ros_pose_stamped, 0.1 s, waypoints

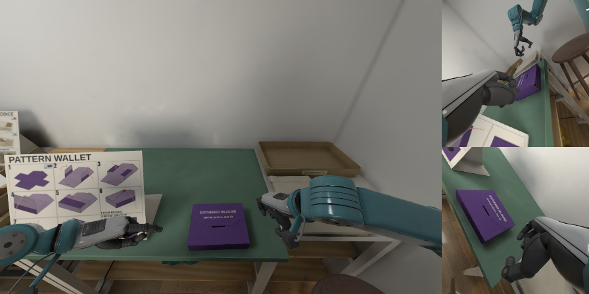R 394 -139 972, -7 -4 -100, 92 39 -8, 28, tips 16 17 106, 16 77 107, 6 44 74. L 362 229 946, 19 -37 -91, -42 80 -42, 0, tips 32 -78 94, 29 -110 121, 5 -41 64. Base. Camera 158 0 1384, 84 0 -54, 1 -100 0
right_pose: {position: {x: 0.3940, y: -0.1395, z: 0.9716}, orientation: {x: -0.550, y: -0.834, z: 0.036, w: 0.020}}
right_gripper: {position: 0.0280}
right_thumb: {thumb_x: 0.0163, thumb_y: 0.0172, thumb_z: 0.1065}
right_index: {index_x: 0.0161, index_y: 0.0767, index_z: 0.1073}
right_middle: {middle_x: 0.0062, middle_y: 0.0436, middle_z: 0.0742}
left_pose: {position: {x: 0.3618, y: 0.2291, z: 0.9463}, orientation: {x: -0.232, y: 0.948, z: -0.210, w: 0.050}}
left_gripper: {position: 0.0000}
left_thumb: {thumb_x: 0.0323, thumb_y: -0.0784, thumb_z: 0.0944}
left_index: {index_x: 0.0288, index_y: -0.1104, index_z: 0.1213}
left_middle: {middle_x: 0.0051, middle_y: -0.0407, middle_z: 0.0639}
base: {forward: 0.0000, left: 0.0000, turn_left: 0.000}

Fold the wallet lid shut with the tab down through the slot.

finished: true
